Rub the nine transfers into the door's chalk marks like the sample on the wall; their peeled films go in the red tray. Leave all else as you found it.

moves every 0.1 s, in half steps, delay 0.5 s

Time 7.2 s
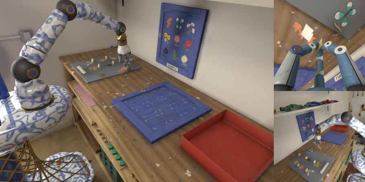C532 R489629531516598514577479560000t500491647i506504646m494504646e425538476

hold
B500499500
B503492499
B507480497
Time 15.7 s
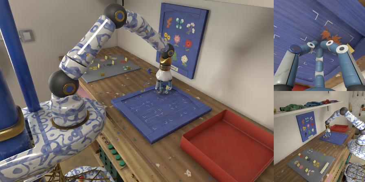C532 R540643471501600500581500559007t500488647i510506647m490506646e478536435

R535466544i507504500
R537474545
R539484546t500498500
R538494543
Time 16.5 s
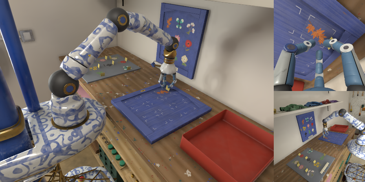C532 R549636482500600499581500559023t500480647i517510647m483510646e482543439

R508518498
R515536497
R511544497
R499538493
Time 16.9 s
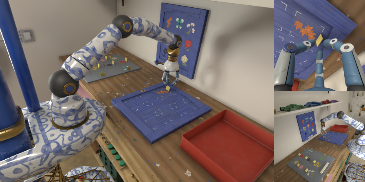C532 R552636486500600499581500559024t500480647i517510647m483510646e485548441

R495524493
hold
hold
hold
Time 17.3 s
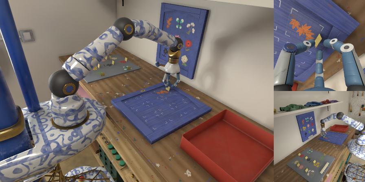C532 R554641486500600499581500559024t500480647i517510647m483510646e488552442

hold
hold
R496500495t500505500i495497500m504498500
R492502493
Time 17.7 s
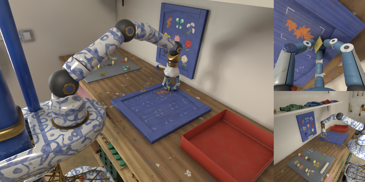C532 R554644486500600500581500559024t500480647i517510647m483510646e488552442

Rt500505500i495497500m504498500
R497502494t500505500i495497500m504498500
Rt500505500i495497500m504498500
Rt500505500i495497500m504498500
Rt500505500i495497499m504498500
Rt500506500i495497499m504497500
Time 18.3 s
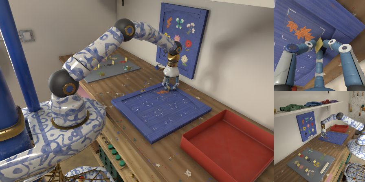C532 R553644486500600500581500559015t500485647i513508647m486508646e487551442

Rt500500499i499499499m505497500
Rm505497499
R500502496501500498500t500505498i496497498m503497498
R498500495508500489500t500514495i487492493m510493493e478498524
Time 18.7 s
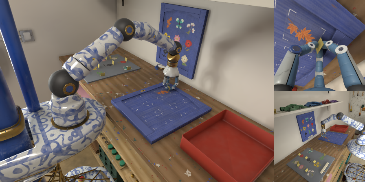C532 R553644486500600500581500559005t500490647i508505647m490506647e487551442

R495500493517500477500t500520490i479487485m518488486
R491498491520500472500t500524485i474483478m525484479
R491498491521500470500i475483478m525484479
R491498491523500471500t500521486
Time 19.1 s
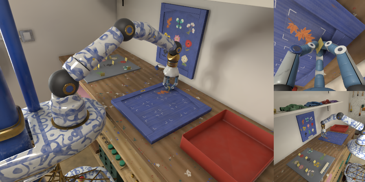C532 R553644486501600500581499559001t500491647i507504647m493505647e487551442

R492498489523500471500
R492500486522500473500
R492500486522500473500t500520487
R491500484523500471500
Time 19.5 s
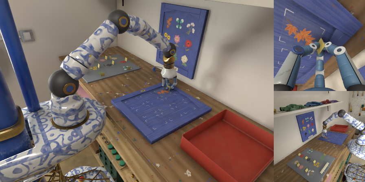C532 R552644485518598512578478558000t500494646i505505647m494506647e480540438

R492502482521502470500
R492504482520502472500
R493502485519500474500i475482478
R496502486514500483500
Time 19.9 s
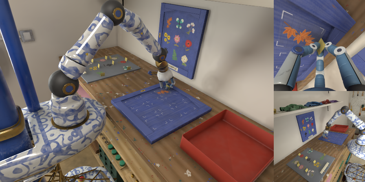C532 R551643485537589527571454553000t500494646i504506647m494506647e477532430

R499504490
hold
hold
hold
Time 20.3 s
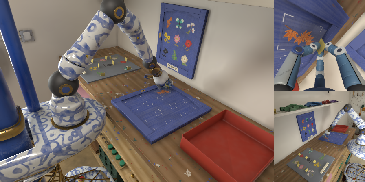C532 R549641483554575538560434545000t500495646i504506647m494506647e480530419

Rt500510494i486490490m513491491
Rt500501500i499500500m501500500
Rt500499500i501500500m499500500
Rt500498500i501500500m499500500
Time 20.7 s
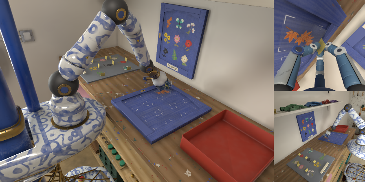C532 R549641483556572540558431543000t500495646i504506647m494506647e481530418

Rt500498500i501500499m499500499
Rt500497500i502500499m498500499
Rt500494500i506501499m496500499
Rt500493500i507500499
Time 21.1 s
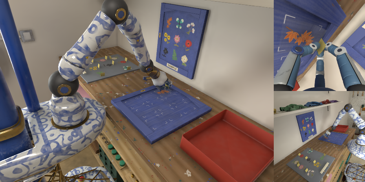C532 R549641483556572540558431543002t500494646i506508648m493508648e481530418

Rt500493501i505500500m497499500
Rt500494501i502499500m498499500
hold
Rt500498501
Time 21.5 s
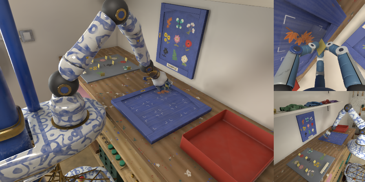C532 R549641483556572540558431543007t500490646i508508647m491508647e481530418

Rt500503499i496496498m505496497
Rt500509497i489493494m512492494
Rt500514493i483489489m518489489
R502504492t500508496i488493492m512492492
R505502491t500495501i502500499m498500499
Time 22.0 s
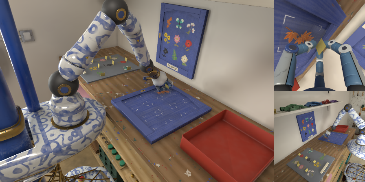C532 R549641483556572540558431543015t500484646i513508646m487508647e481530418

R506500485498498504500t500483503i515508503m484508503
R505498478496496507500t500480503i519511503m480511503
R504498472492492511500t500483502i516509503m482510503
R503498474490486515500t500492501
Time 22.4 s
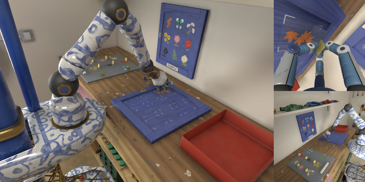C532 R549641483556572540558431543000t500491643i506504643m495504643e481530418

R502498476489480517500i504502501m496502501
R501498478489478517500
R502498480488476514500t500501500
R500498484485474515500
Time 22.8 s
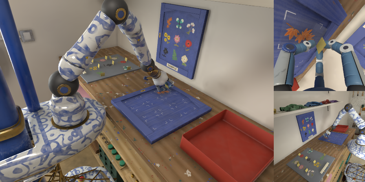C532 R550640481553575540559433546032t500474646i520512646m480512646e481529415

R500498484483472514500
R499498486483470514500
R499500486487470516500
R499502490493472517500
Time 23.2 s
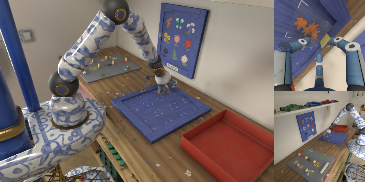C532 R550639478539583539558444559045t500469647i526515647m474515647e483529409

R498506492498472520500
R497506494501470523500
R496506495503470524500
R496508498503472527500
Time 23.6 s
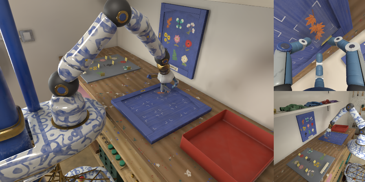C532 R549638476523591536549458576044t500470647i526515647m474515647e485531408

R496510498503474527500
R498512499503476529500
R497510501503476529500
R494508506503478524500
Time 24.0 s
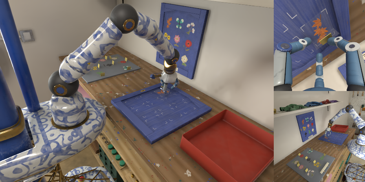C532 R547639475499593537536466587044t500470647i526515647m474515647e493538404

R493508508500480521500
R493506508499480518500
R492508510497478510500
R489506512489476494500
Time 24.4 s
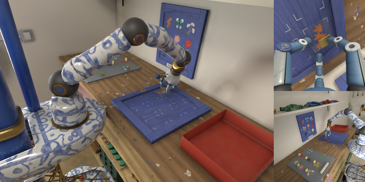C532 R546641476474590535526471592044t500470647i526515647m474515647e502550405

R490504510486478481500
R493502505485482473500
R496504500486488472500
R496506500487492470500
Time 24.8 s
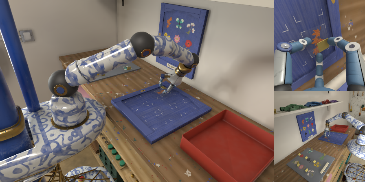C532 R545642478459586531517474595044t500470647i526515647m474515647e507561411

R496506500487492470500
R495506497487492470500
R494506499487494470500
R494506499487494470500
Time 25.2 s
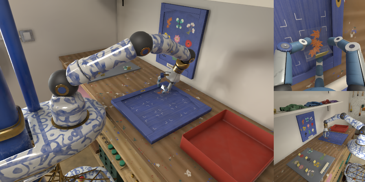C532 R544643479467593516500483599044t500470647i526515647m474515647e503555417

R494506499489496478500
hold
R500502496499498497500
hold
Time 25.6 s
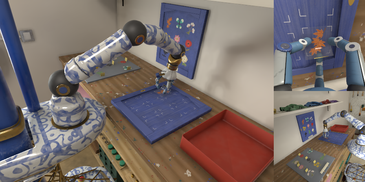C532 R544644480488599506492493599044t500470647i526515647m474515647e496546421

hold
R500502496t500505500i495497500m505497500
R504504497500502500500
R505504498t500505500m505497500
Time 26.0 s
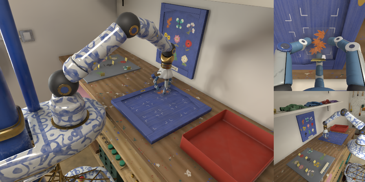C532 R543645480500600500489500599044t500470647i526515647m474515647e492543424

R505502498t500505500i495497500m505497500
R504502497t500505500i495497500m505497500
R503502499t500505500i495497500m505497500
R504502500t500505500i495497500m505497500
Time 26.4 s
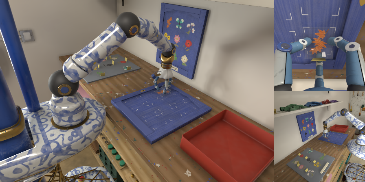C532 R544645480500600500489500599040t500473647i524514647m476514647e492543424

R504502500502502501500t500505500i495497500m505497500
R504502500t500505500i495497500m505497500
R503502499t500505500i495497500m505497500
R503502499t500505500i495497500m505497500
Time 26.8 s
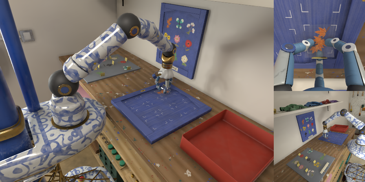C532 R545645480501600499489501599026t500479647i518510647m481511647e493544424

R504502497500500500500t500505500i495497500m505497500
R504502497t500505500i495497500m505497500
Rt500505500i499500499m506497499
Rt500506500m501499499
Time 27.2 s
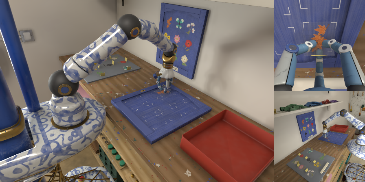C532 R546645481500600500490500600014t500485647i513507647m487507647e493545425

Rt500507496i489495494m512493493
Rt500513491i479489487m521487485
Rt500518486i472485479m529482476
Ri474487480m527484477
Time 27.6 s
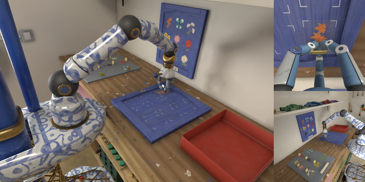C532 R547645482500600500490500600003t500491647i509504648m491505648e494546425

Rt500518488
Ri474489481m526484478
Rt500518489
Ri473490481m525483479
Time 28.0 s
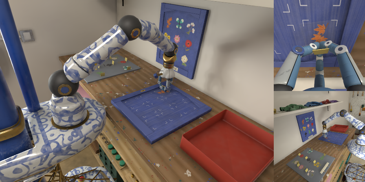C532 R547645482500600500490500600000t500493646i507502646m493504647e494546425

hold
hold
R498502495500508500500
R497502494500514500500
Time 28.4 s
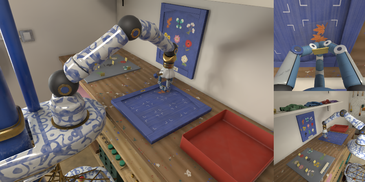C532 R547645482500600500490500600000t500494645i507501645m494504646e494546425

R497500494500518500500i472491481
R497500494499518502500
R497502496495512509500i472491480m525482478
R501506498490504518500
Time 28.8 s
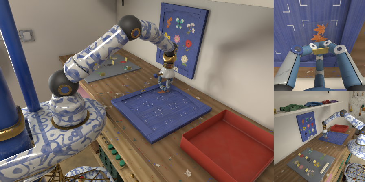C532 R547645482500600500492500600000t500494645i507501645m494504647e494546425

R505508498486500526500m525482479
R506508497484498530500i472492480
R503508495486500526500
R499512493490500518500t500519488i474488480m526485478
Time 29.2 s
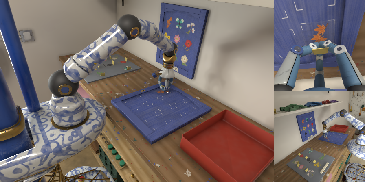C532 R546645481497600497504503600000t500494645i507501645m494504647e493546426

R495510493495500509500m526485479
hold
R495508493
Rm525485480
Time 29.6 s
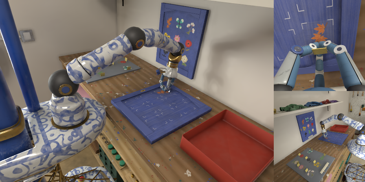C532 R547645482480597487502513599000t500494645i507501645m494504646e500562433

hold
hold
hold
R495510493502498501500
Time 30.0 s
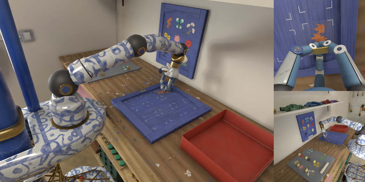C532 R547645482476596485502516599000t500494645i507501645m495504646e501566435

R495510493502490501500
R495510493500480500500
R495510493500478500500
R496510491500482500500
R496510491500500500500
R495510493500520500500
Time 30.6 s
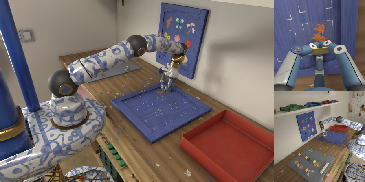C532 R547645482476596486501515599000t500494645i507501645m495504646e501566435

R495510493499530502500
R495510493501530503500
R495510493502526501500
R495510493500520500500
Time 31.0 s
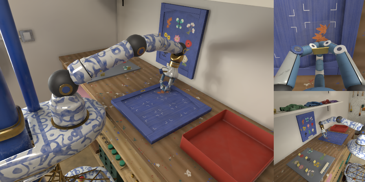C532 R547645482478596482489515598000t500494645i507501645m494504646e500566435

R494510494500502500500
R494510494500482500500
R494510494502478501500m524484480
R495510493502484501500
